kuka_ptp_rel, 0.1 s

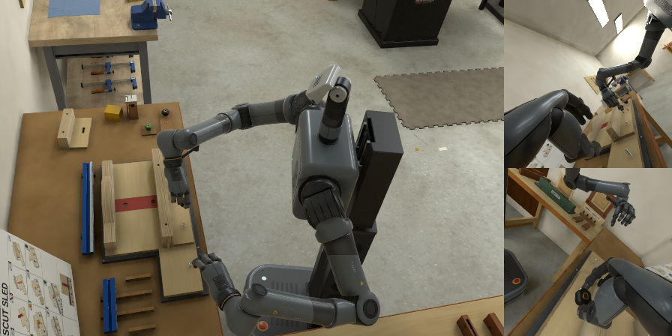R joints 46 33 -40 103 87 -83 -46, 495 17 110, 0 4 -100, -32 95 4, 14, tips 16 25 123, 25 67 124, 6 45 63, -14 43 56. L joints -33 41 45 128 128 -73 -58, 369 342 207, 37 -55 -75, -43 61 -67, 42, tips 16 -18 124, 26 -76 125, 6 -76 125, -15 -75 121. Torso joints 651. Base. Camera 314 1115 1454, -3 -69 -72, -100 -4 8

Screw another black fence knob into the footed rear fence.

R: PTP_REL {A1 0.85, A2 -1.71, A3 -1.18, A4 -0.81, A5 -0.56, A6 0.28, A7 -0.06}
R: GRIP(0.0)
L: PTP_REL {A1 -0.03, A2 -0.01, A3 0.01, A4 0.08, A5 -0.01, A6 0.03, A7 0.03}
L: GRIP(41.9)
